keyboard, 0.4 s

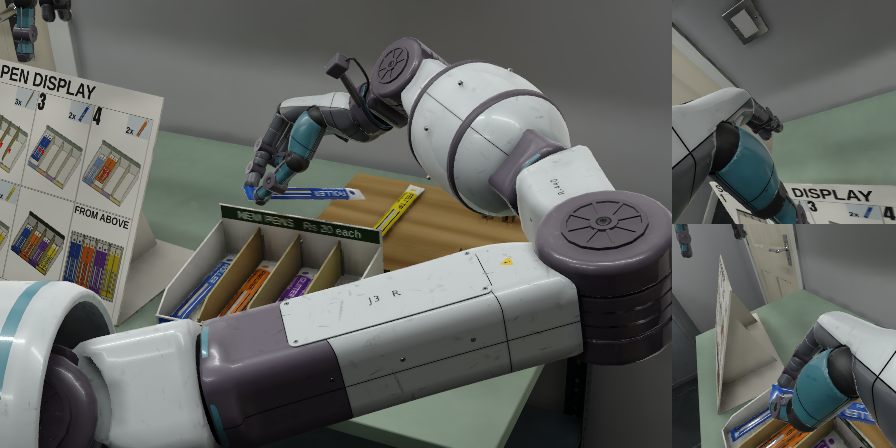R -131 690 1246, -63 72 -28, -37 3 93, 5, tips 22 40 153, 24 74 154, 9 56 78. L -420 531 1416, 0 100 0, -9 0 -100, 119, tips 22 14 152, 30 -130 154, 6 -130 154. Base. Camera 852, -3 52 86, 100 5 0

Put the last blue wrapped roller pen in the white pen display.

R> a63 r1 s50 k2 q30 j3 x5
